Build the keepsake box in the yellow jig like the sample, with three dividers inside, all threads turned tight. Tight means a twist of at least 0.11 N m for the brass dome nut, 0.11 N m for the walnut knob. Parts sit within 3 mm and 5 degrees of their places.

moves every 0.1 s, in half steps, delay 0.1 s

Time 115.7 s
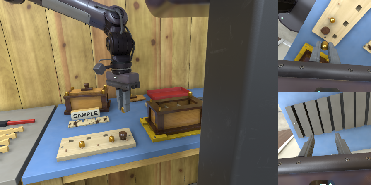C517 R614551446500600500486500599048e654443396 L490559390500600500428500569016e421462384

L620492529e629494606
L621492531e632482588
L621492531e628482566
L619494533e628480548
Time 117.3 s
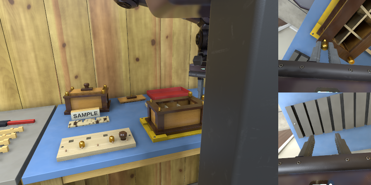C517 R614550445500600500485500599048e654443395 L561559411500600501427500569016e493462415

L498506498
L496512499498500500500
L495516497
L495516497
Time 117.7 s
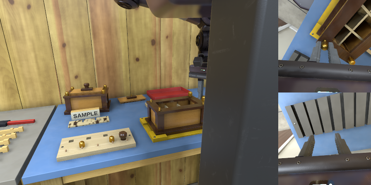C517 R614551445499600500486500599048e654443395 L561560411500600500427500569016e493463414

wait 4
L498500498500500500511
hold
hold
hold
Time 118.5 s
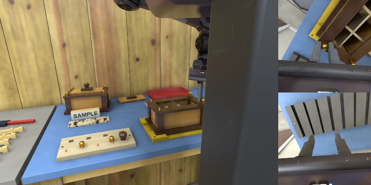C517 R614551445499600500486500599048e654443395 L561562411500600500427500569016e493464414

hold
hold
L497490496
L499472496
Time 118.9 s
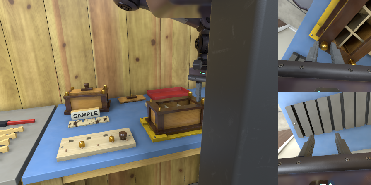C517 R614551445499600500486500599048e654443395 L561562411500600500427500569027e493464414

R489498496500496500479 L500444498
R472498492500490500500 L498414498e500432512
R445500487502478500500 L491406495500496500500e498412512
R412502480502464500500 L478422491500494500500e487420508
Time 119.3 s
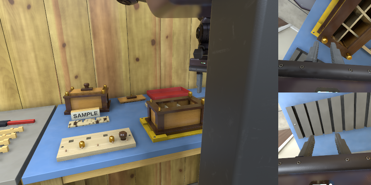C517 R611551445499600500482500598048e654443397 L561551411500600500427500569027e492456416

R389504476500454498500 L453456484500486500500
R376506476500450500500 L421496475500476500500e440472504
R374506474500448500500 L398526470500470500500e425496500
R376504474500448500500 L393538469500466500500e413516498
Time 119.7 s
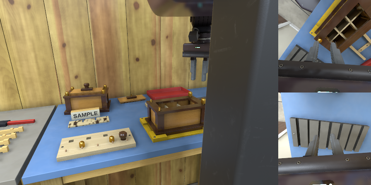C517 R589552440500600500451500587027e643444408 L551541408500600500420500560027e483444417

R380504473500450500500 L395546465500466500500e405536489
R388508474500452500500 L397546464500466500500e403542480
R411510478500462500500 L395546465500466500500e400534470
R443512487500476502500 L395546465500468500500e398524462
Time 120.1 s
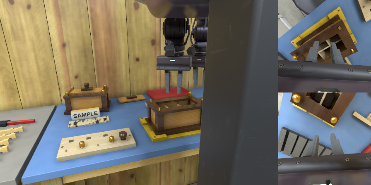C517 R562554435500600500421500562027e623445420 L527550401500600500407500537027e463450415

R472510492500488502500 L397546464500468500500e392536445
R493504495 L399546466500466500500e384550422
L397546466500466502500e381546404
L393546467500468502500e393528392
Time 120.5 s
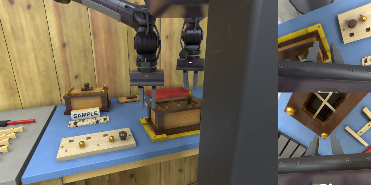C517 R554556434500600500415500552027e616447423 L504561394500600500401500512027e438459402

L397546468500468500500e408516384
L404544469500468500500e424506385
L423538476500476500500
L451530486500486500500
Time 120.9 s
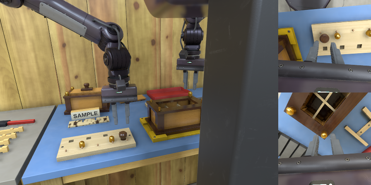C517 R554556433500600500415500552027e616447423 L481571387500600500401500487027e417463377

L479520493500492502500
L496506499
hold
L502498498
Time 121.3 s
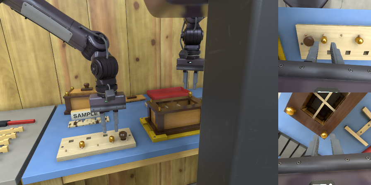C517 R554556434500600500415500552027e616447423 L474576385499600500402499479027e414463370

hold
hold
R504510497 L503514495
R506524497 L503532495502500498500
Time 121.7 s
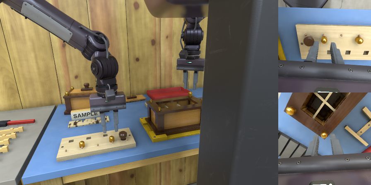C517 R554556434500600500415500552027e616447423 L474576385499600500402499480027e414463370

R506528497 L504536497
R502526498500500500482 L504532497500500500473
R502516498 L502520498
hold
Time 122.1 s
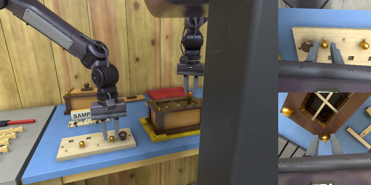C517 R554561433500600500415500552027e615450423 L474583384500600500402500480027e415466372

hold
hold
hold
hold
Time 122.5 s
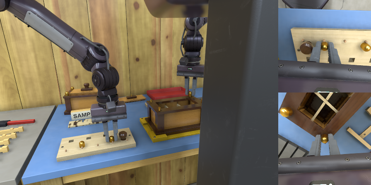C517 R555562433500600500415500552017e615450423 L474584384500600500402500480017e416467372

L502494500
L502488500
L502484498
L502482498
L502470498
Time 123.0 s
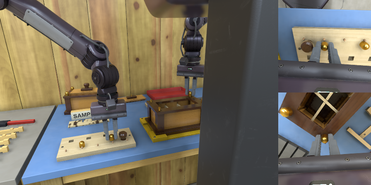C517 R555562433500600500415500552017e615450423 L474582384500600500402500480017e415466371

L506454499500502500500
L530436509500510500500e504480522
L559424516500518500500e526488559
L585432526500526502500e548502593
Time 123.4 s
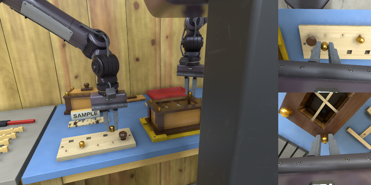C517 R554562433500600500415500552017e615450423 L477573385501600501402501483017e414462371

L601446532500532502500e573510612
L609454535498534500500e592506613
L609460535498534500500
L602470530500532500500
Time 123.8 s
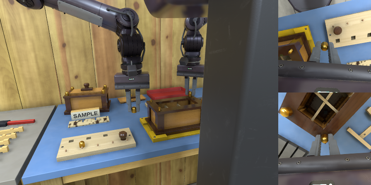C517 R555562433500600499415500552017e615450423 L497560392500600500400500506017e429463393

L589482526502528500500e592490566
L557502515502518500500e566482544
L527518506500508500500e534496519
L508514501e509502505
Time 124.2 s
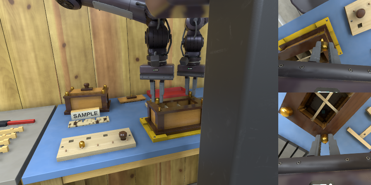C517 R555562433499600500415500552017e615450423 L516556398500600500403500526017e448462408

hold
hold
hold
L500504498
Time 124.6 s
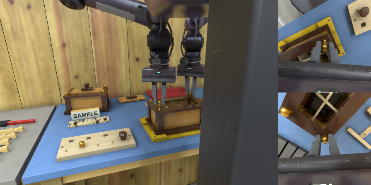C517 R555562433500600500415500552017e615450423 L517558399500600500404500527017e450462408

L499508496502502500500
L499510496
L499512496
L499514496
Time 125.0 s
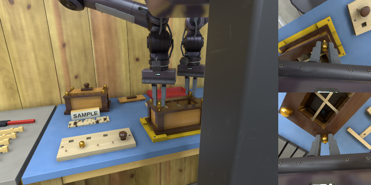C517 R555562433500600500415500552017e615450423 L517560399500600501404500527017e450463408

L500514498
hold
hold
R500498498500550500500 L500502498500550500500
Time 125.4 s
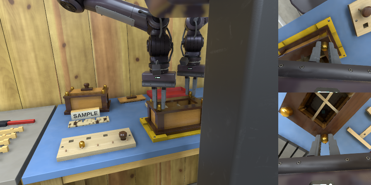C517 R555562433499600500415500552017e615450423 L517562399500600501404500528017e450464408

R500498498500600500500 L500504498500600500500e512474512
R502498498500614500500 L500504498500616502500
R502498498500616500500 L498504498500616502500
R502500498500616500500 L498504498500618500500e516470512
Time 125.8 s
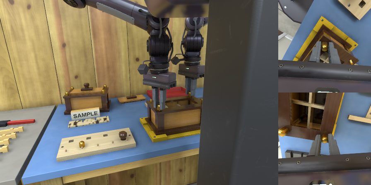C517 R555562433499600500459499591017e618455422 L517562399500600501436500577017e452460410

R500500498500616498500e503522495 L498504498500618500500
R500498498500618500500 L500504498500618502500
R500498498500618500500 L500504498500618502500
R502498498500616500500 L500504498500618500500e526468510
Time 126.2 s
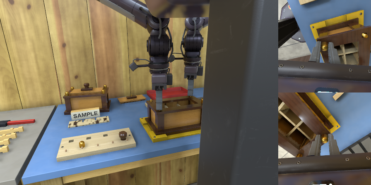C517 R555562433500600501546499589017e620461420 L517562399500600500520500598017e456453413

R500498498500616500500 L500504498500618500500
R500500498500616500500 L500504498502618500500e512488502
R500500498500616500500e501516494 L500504498502618500500e498506502
R502498498500618500500e498502500 L500504498500618500500e502502500
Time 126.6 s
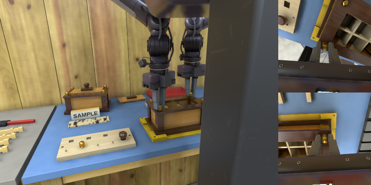C517 R555562433500600500598500520017e622467418 L517562399500600500589500546017e460447414

R500498498500618500500e496500503 L500504498500618500500e500502498
R500498498500616500500e494498503 L500504498502618500500e502502500
R500498498500616500500 L500504498502618500500e498502500
R500498498500616500500e494498503 L499504496500618500500e500502498
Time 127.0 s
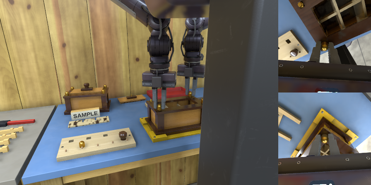C517 R555562433500600500576501436017e622467418 L517562399500600500591500459017e461447414

R500498498500618500500 L499504496500618500500e504500499
R500498498500616500500e494498503 L499504496500618500500e498506500
R500498498500616500500 L499504496500618500500e500500502
R500498498498618500500e496500503 L499504496500618500500e498504500
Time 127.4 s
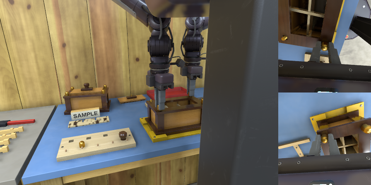C517 R555562433500600501498501400017e622467417 L517562399500600500525500403017e461447415

R500500498500618500500e496498503 L499504496500618500500e498504500
R500498498500616500500e496496503 L497504496500618500500e498502500
R500498498500614500500e498500500 L497504496500616500500
R500498500500606500500 L497504496500608500500
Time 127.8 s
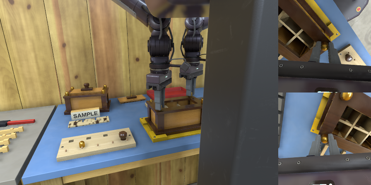C517 R555562433500600500420500440017e622468418 L517562399500600500440500420017e461447415

R502498498500592500510 L498504498500594500510
R502498498500562500508 L498504498500562500508
R500500498500530500500 L498504498500530500500
L500504498500512500500
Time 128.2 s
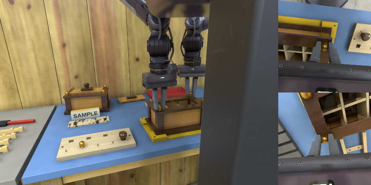C517 R555562433500600500400500502017e622471416 L517562399500600500403500475017e466442416

R500498498
R500498498502500500500
hold
hold
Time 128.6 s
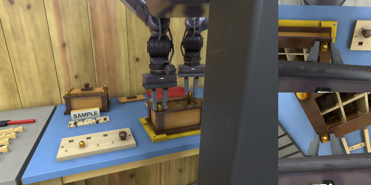C517 R555562434500600500400500507025e623471416 L517563399500600500402500480025e466442416

hold
hold
hold
hold
R500498498500450500500e493484509 L498496498500450500500
